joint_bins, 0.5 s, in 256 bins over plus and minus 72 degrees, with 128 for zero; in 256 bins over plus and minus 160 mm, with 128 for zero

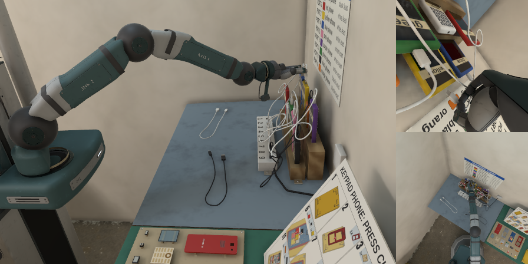R joints -32 56 66 -26 -105, 804 420 259, 100 -6 8, 8 96 -27, 0, tips 17 39 107, 19 52 108, 6 45 63. Torso joints 624. Base. Camera 611 -655 606, -17 87 -46, 99 13 -11

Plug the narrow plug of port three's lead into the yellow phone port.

128 130 128 125 126 0 128 128 128 128 128 128 128 128 128 128 128 128 128
